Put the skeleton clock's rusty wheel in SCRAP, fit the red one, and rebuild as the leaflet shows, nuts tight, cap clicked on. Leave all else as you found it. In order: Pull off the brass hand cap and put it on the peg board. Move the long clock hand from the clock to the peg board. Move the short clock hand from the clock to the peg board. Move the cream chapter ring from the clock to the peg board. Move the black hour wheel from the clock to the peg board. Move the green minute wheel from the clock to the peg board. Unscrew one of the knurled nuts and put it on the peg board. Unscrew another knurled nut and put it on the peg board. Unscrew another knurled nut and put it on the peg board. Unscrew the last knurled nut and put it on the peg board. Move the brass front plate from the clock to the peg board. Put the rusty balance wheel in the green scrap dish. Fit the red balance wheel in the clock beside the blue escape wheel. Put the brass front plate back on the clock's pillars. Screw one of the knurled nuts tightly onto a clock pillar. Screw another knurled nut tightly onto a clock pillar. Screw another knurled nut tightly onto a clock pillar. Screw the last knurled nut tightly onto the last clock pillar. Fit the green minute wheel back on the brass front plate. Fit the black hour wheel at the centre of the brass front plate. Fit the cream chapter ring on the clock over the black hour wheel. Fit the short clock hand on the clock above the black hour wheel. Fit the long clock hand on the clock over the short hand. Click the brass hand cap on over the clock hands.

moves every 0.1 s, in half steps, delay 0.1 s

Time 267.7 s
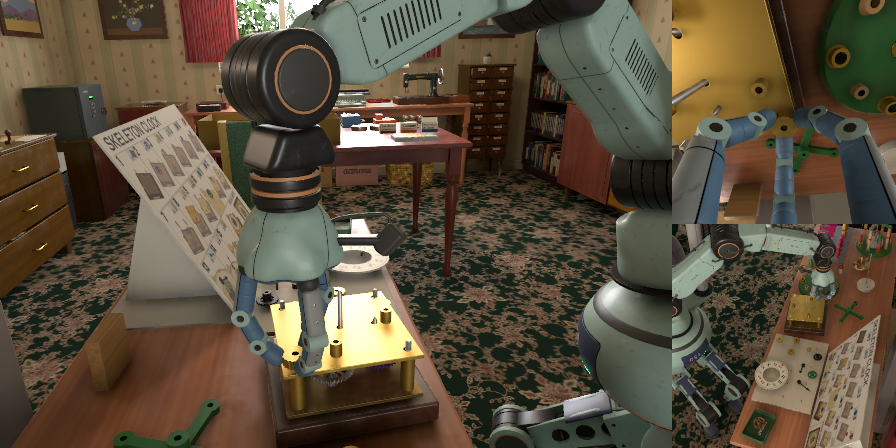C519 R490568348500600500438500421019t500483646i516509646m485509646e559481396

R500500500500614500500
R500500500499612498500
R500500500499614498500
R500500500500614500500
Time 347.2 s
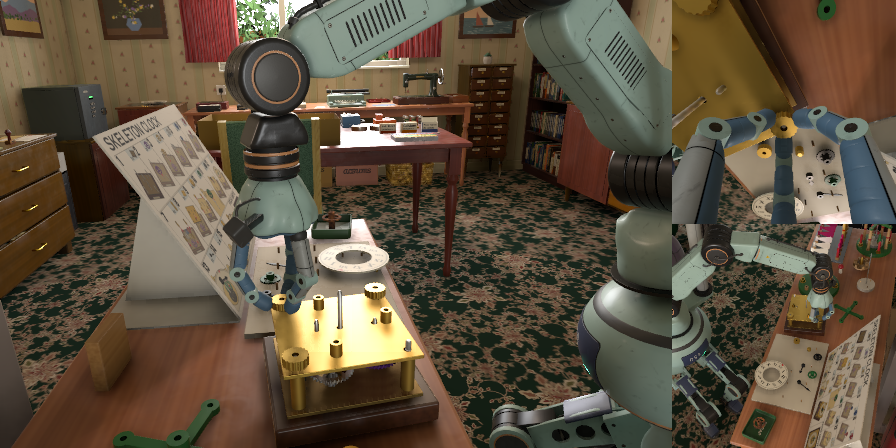C519 R483568377500600500436500576019t500483646i515509646m485508646e559477409

R500498500500578500500t500510495i488493494m511491493
R500498500500578500500
R500498500500580500500
R499498498500580500500i488494494m511490493
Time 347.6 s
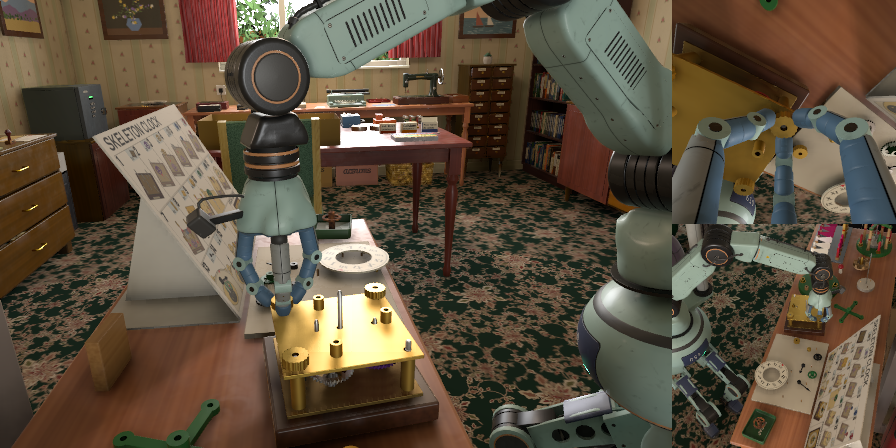C519 R483568377500600500489500599019t500483646i516509646m485509646e559477409

R499498498500580500500t500511495i486494494m511489493
R499498498500580500500t500513494i484494492m512486491
R498498501500576500500t500514493i481494490m513484490
R500500500500474500500i479494489m514483489
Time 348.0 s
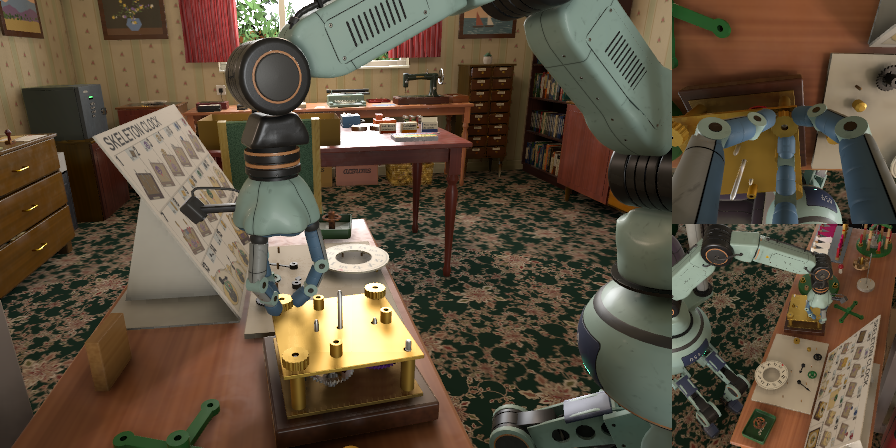C519 R483568376500600500546500589019t500483646i517507646m487511646e559477409

Rt500514493i479496490m513483490
hold
hold
R500500500i482492490m515485489
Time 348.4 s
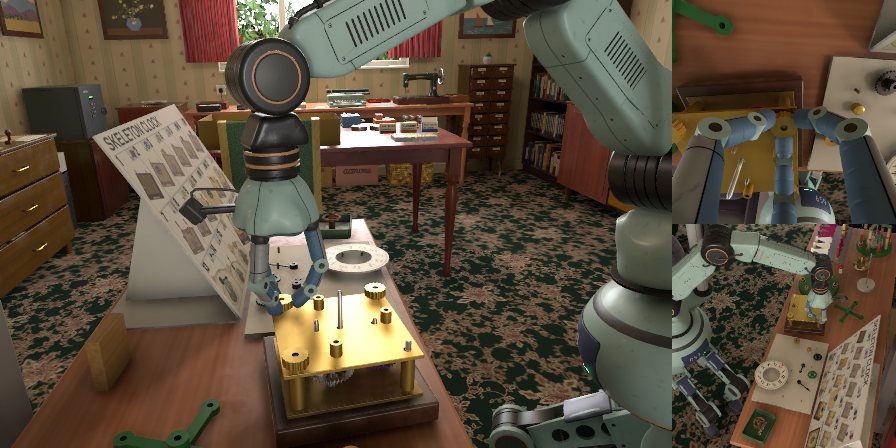C519 R483568377500600500535500594019t500483646i515509646m485509646e559477409

R500500500500520500500
R500500500500562500500
R500500500500574500500
R500500500500546500500
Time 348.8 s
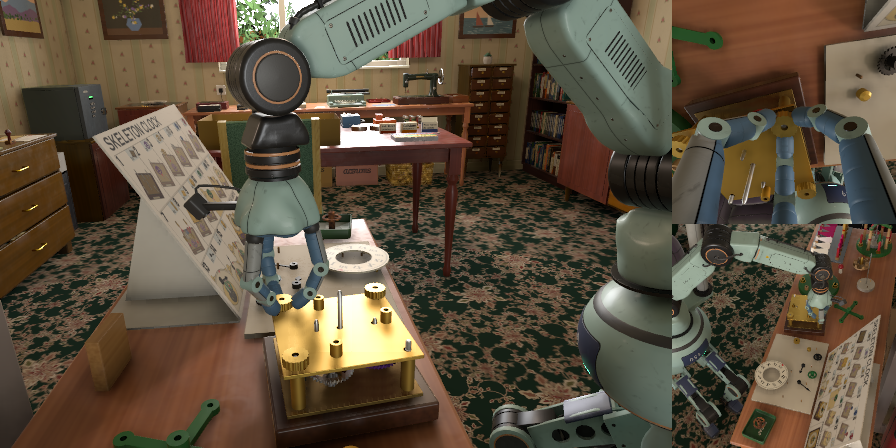C519 R483568376500600500560500580019t500483646i517506646m486509646e559477409

Ri478497490m512483490
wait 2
Rt500508496i488497495m507492495
Rt500501500i499500500m501499500
Rt500498500i501501500m498501500
R496498502t500496500i503502500m496501500
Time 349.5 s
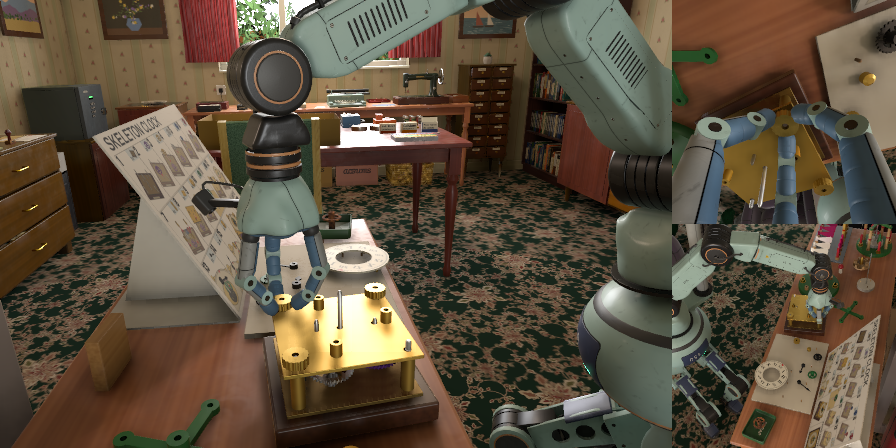C519 R484568376500600500569500572020t500482646i519505646m488511646e559476409

Rt500494500i504505500m493501500
Rt500493500i503506500m492501500
Rt500496500i501505500
hold
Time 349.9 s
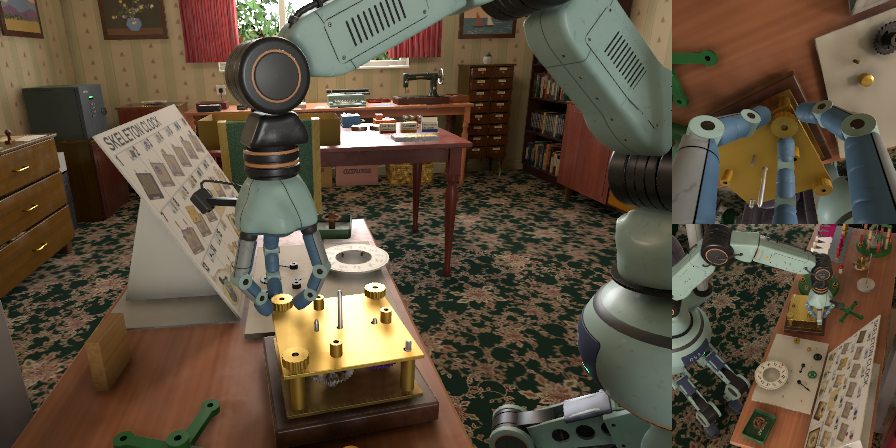C519 R483568377500600500569500572032t500476647i523510646m481513646e559477409

Ri499501500
hold
R501490502500498500500
R503474501500494500500
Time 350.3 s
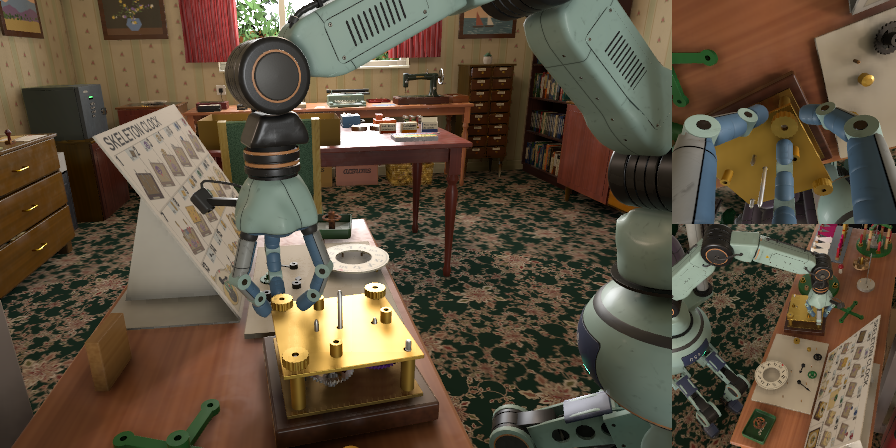C519 R483568377500600500569500572035t500474646i522512646m478513646e559477409

R507464510500474500500
R518470526500436500500
R527480542500406500500
R532490548500396500500
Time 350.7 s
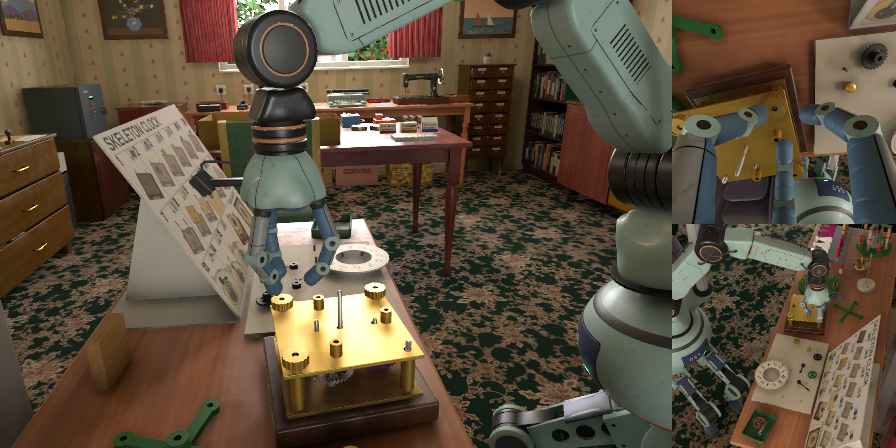C519 R486561380500600500542500591035t500474646i522512646m478513646e562473412

R535498549500396500500
R533502550500396500500
R532510548500394500500
R531522545500394500500
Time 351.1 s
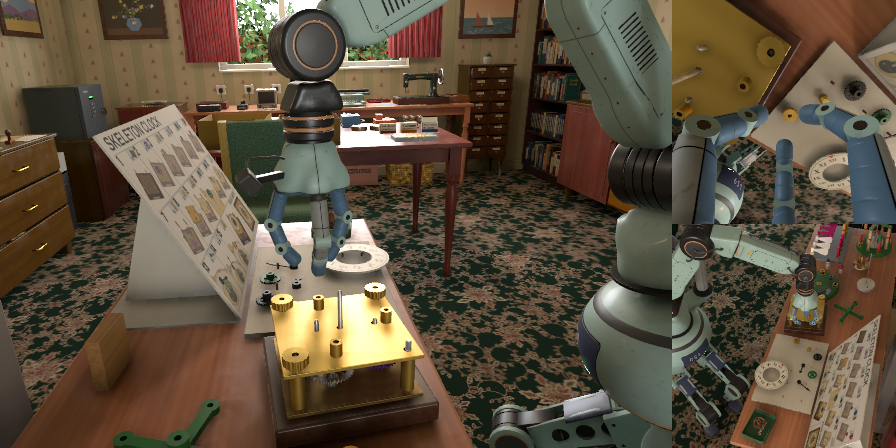C519 R493561391500600500466500594035t500474646i522512646m478513646e569467418

R525536539500394500500
R518546529500394500500
R512552519500398500500
R507550510501412502500
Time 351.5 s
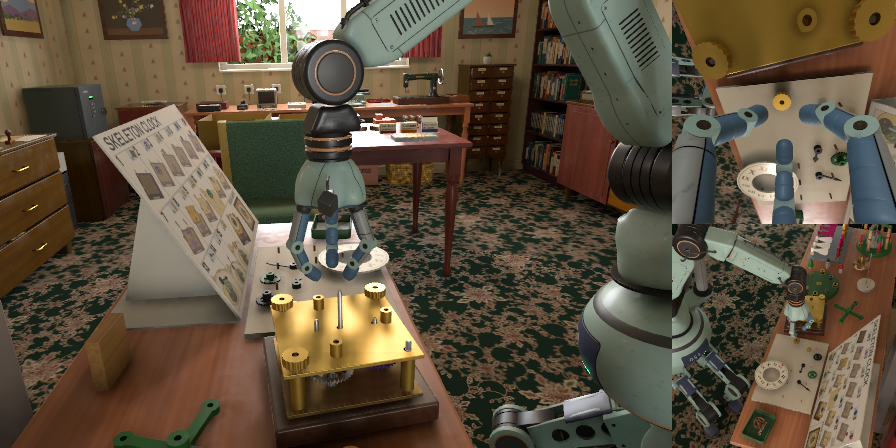C519 R498569399500600500409500542035t500474646i522512646m478513646e572465421

R502538504501434502500
R500516500500468500500
hold
R500500500
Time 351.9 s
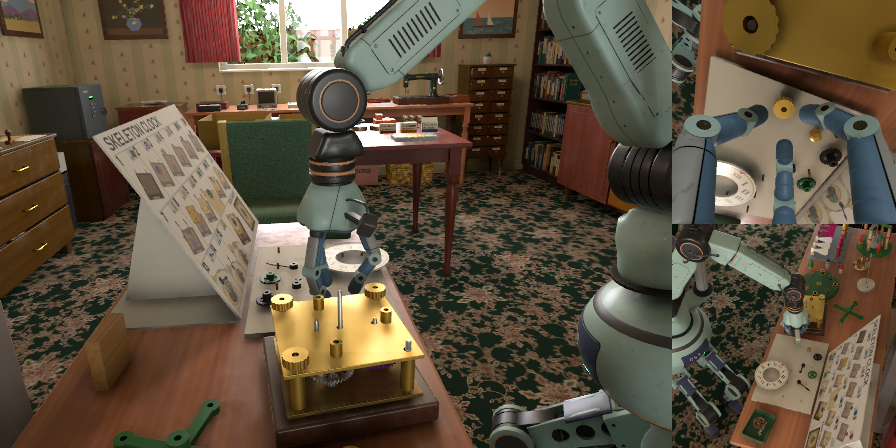C519 R499576400500600500400500504035t500474646i522512646m478513646e570466421

R500500500500500500500
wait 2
R500522500
R500542500
R499544498
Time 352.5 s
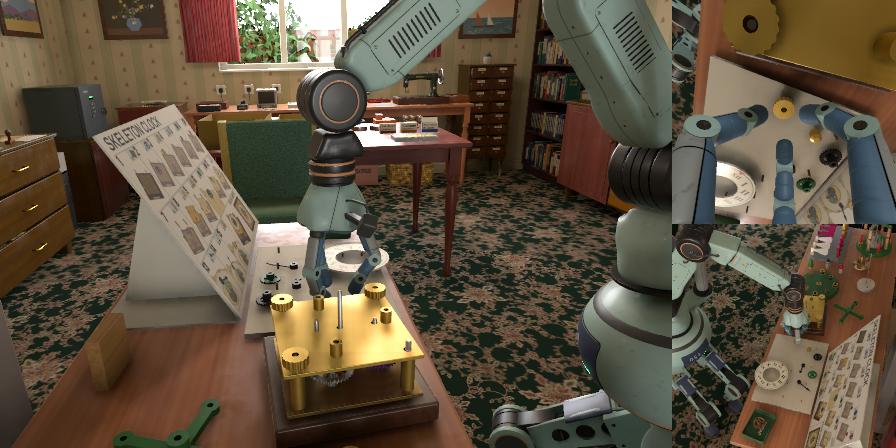C519 R499577400500600500400500504035t500474646i522512646m478513646e569467421

R500534500
R500518500
hold
R500500500
